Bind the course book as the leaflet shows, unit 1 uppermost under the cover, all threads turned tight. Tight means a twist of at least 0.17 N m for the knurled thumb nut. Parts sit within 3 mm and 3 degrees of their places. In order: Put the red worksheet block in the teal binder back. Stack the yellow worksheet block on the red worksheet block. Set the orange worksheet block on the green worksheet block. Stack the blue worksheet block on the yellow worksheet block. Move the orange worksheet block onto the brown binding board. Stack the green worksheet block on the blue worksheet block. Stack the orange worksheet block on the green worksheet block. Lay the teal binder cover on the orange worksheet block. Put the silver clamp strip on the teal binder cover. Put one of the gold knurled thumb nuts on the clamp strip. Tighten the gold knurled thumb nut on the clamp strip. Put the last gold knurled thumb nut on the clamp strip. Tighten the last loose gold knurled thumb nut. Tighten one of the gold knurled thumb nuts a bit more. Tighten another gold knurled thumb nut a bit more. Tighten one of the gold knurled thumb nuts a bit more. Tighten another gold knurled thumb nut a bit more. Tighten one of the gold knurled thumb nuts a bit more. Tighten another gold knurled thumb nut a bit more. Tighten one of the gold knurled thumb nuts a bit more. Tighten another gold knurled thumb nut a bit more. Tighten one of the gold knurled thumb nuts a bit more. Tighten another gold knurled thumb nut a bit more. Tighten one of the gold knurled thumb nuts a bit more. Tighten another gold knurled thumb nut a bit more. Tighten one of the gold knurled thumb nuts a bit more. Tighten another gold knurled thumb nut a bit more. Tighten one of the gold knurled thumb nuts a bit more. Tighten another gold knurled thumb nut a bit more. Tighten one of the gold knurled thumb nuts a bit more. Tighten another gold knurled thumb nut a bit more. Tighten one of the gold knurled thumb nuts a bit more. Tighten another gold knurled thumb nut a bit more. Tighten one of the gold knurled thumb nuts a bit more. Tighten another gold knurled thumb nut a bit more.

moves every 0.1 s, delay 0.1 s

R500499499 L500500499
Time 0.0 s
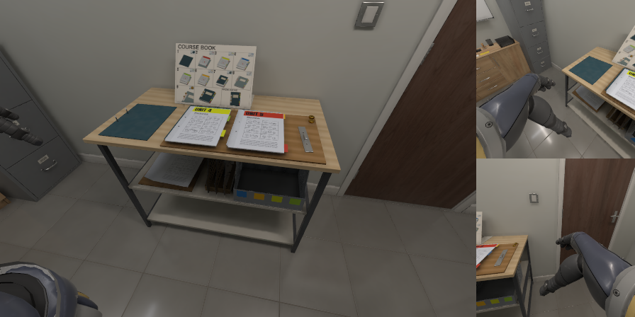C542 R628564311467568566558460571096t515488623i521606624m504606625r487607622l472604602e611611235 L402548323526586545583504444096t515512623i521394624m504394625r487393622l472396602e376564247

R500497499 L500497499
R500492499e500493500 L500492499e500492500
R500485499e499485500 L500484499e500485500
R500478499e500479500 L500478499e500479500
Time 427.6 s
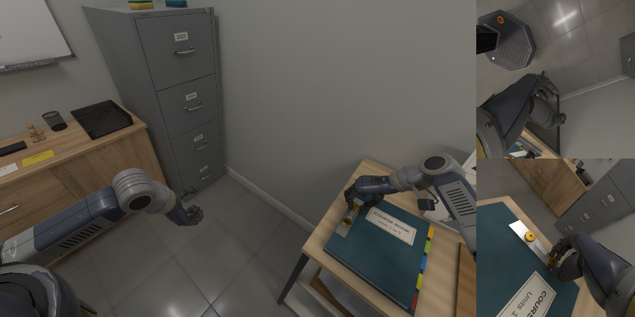C542 R601638343500600500411501546015t515533623i525562625m506563625r491540562l479539556e615595259 L466624340549543575517410540047t515484624i521422625m504422625r487422622l472420609e386593273

Rt504531486r500500497l500500498
hold
R499500499500502501500r499500497l500500498
R500504499500518500500t504524489i497487495m501486494l500501498
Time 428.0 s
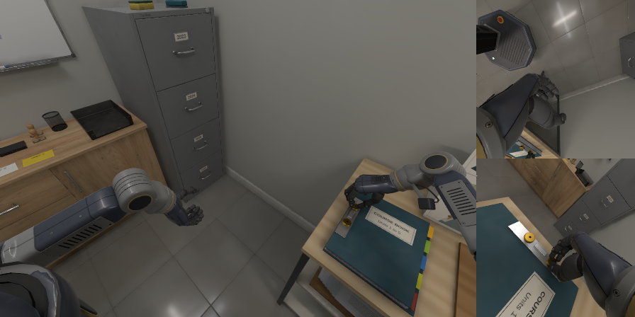C542 R601637343500600500412500547006t515539622i524558624m504561624r490540559l479540554e615595260 L467624340549543575517410540047t515484624i521422625m504422625r487422622l472420609e386593273

R500505499500537500500t504525488i497486495r500501498
R501505499500546500500e501520464
R502505499500548500500t507523490i497489496m500486494r500501499l500501499e499517468
R502505499500549500500t508521492i497492497m500487495r499501499e497515476
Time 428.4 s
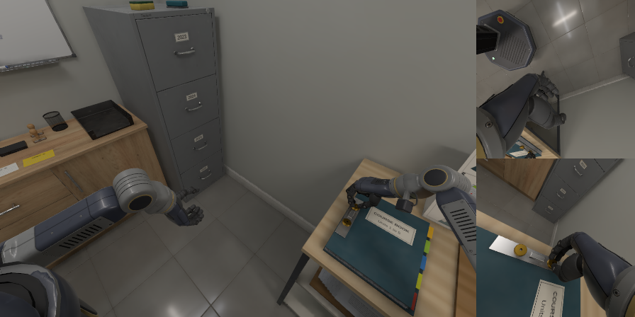C541 R600637344500600500454500589005t508538621i524555623m506562624r490541557l478541552e616602247 L467624340550543575517410540047t515484624i521422625m504422625r487422622l472420609e386593273

R503505499500547500500t510518493i498494497m500489495l500501499
R504505499500532500500t511516495i498496498m500489496r500502499
Rt512513496m499490496
Rt512511497i499497499m499491497
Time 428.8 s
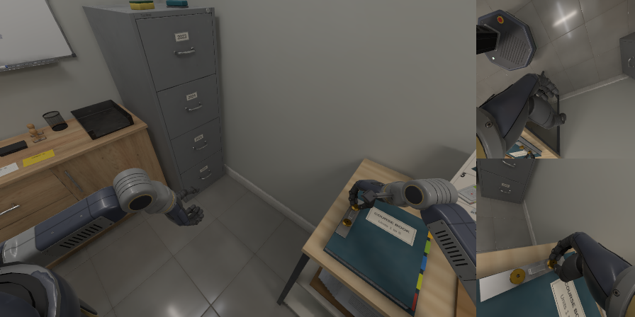C542 R600637344500600501497499600004t504539621i523555623m507562625r490542556l478542551e615606243 L467624340550543575517410540047t515484624i521422625m504422625r487422622l472420609e386593273

Rm499492497
Rt512510497i499497499
Rt511506499i499500500m499495498r500499502l500499501
Rt509496501i500505501m499500499r500499504l501497503
Rt508489503i501510501m500504500r500498508l501498507
Rt508487504i500510502m500506501r500499505l500499505
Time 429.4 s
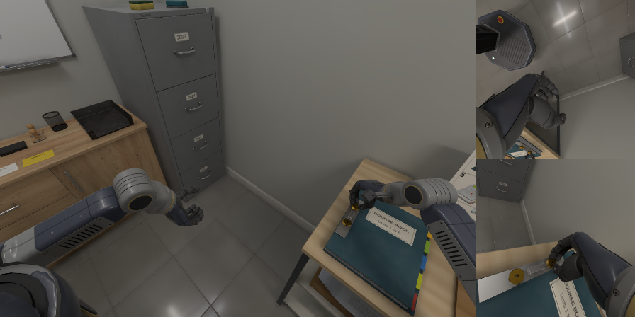C542 R601637344500600501498499600008t507539621i524560624m506562624r490541560l479539554e614606243 L467624340549543575517410540047t515484624i521422625m504422625r487422622l472420609e386593273

Rt509485504i500509501l500500503
Rt511483505i499503501r500500502l500500502
Rt511482504
R500501499t506492501i500499500r500500502
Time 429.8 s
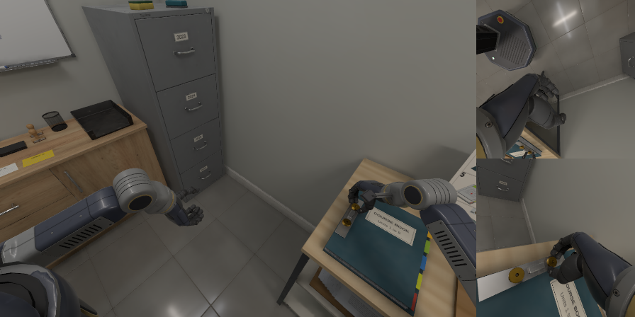C542 R601638343500600500498500600030t518523625i523568626m506567625r490541564l478539558e614606242 L467624340549543575517410540047t515484624i521422625m504422625r487422622l472420609e386593273

R500496499t498502500r500500502l501500501
R499492498500499500500t496506499i500499500
R497489496500492500500r500499501l500500501
R494488493500483500500t498503499
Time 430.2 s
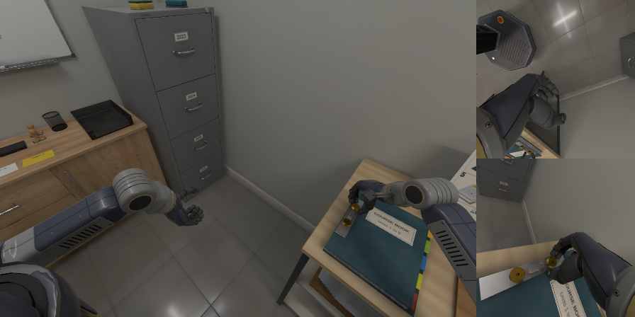C542 R600636342500600500493500600026t516526625i523567626m506567625r490541566l479539559e615605242 L467624340549543575517410540047t515484624i521422625m504422625r487422622l472420609e386593273

R490492488500472500500
R486497484500463500500
R485499483500458500500e504492504
R484499483500457501500e504490510
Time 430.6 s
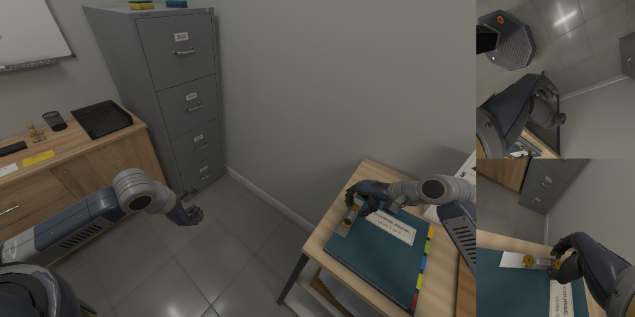C542 R595634337501600500452500588025t515527624i523567626m506567625r490540566l478539560e616603242 L467624340549543575517410540047t515484624i521422625m504422625r487422622l472420609e386593273

R484500483500457501500e502490515
R484500483500458500500e501490519
R487499486500465500500
R491499490500475500500
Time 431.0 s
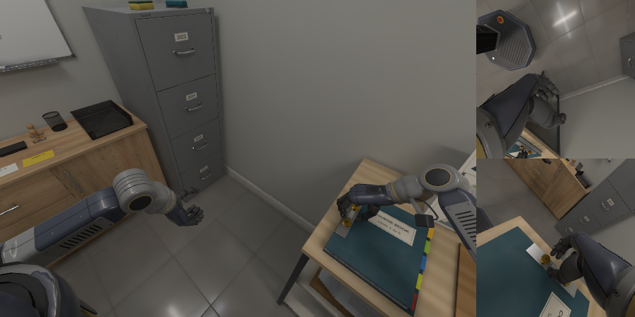C542 R588634330500600500407500538025t515527624i523567626m506567625r490540566l478539560e617598249 L467624340549543575517410540047t515484624i521422625m504422625r487422622l472420609e386593272

R495499494500486501500
hold
R500500499
hold
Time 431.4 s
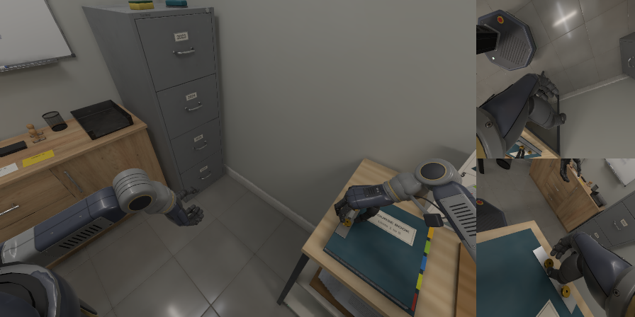C542 R587634329499600500403499526025t515527624i523567626m506567625r490540566l478539560e617598251 L466624340549543575517410540047t515484624i521422625m504422625r487422622l472420609e386593273

hold
R499504499500496499500
R500508499500491499500
R500509499499492500500
R500508499499496500500
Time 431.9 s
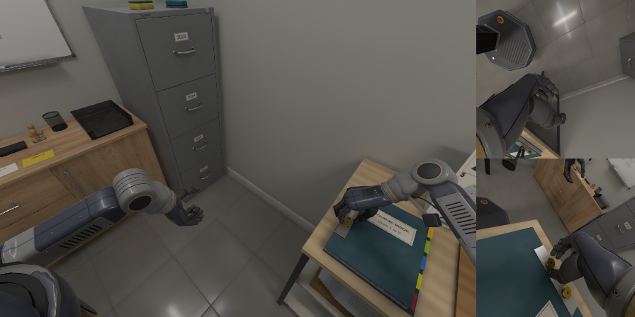C542 R587636329500600500402500518025t515527624i523567626m506567625r490540566l478539560e616598253 L467624340549543575517410540047t515484624i521422625m504422625r487422622l472420609e386593273

R499505499
hold
hold
hold
